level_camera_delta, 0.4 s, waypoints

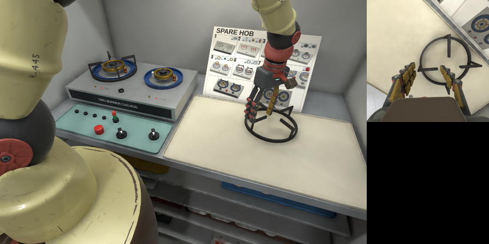R 268 488 605, -1 100 0, 92 1 40, 73. Base. Camera 1381, -1 66 75, 100 1 0

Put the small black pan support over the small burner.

R500513500500500500478 B500500500
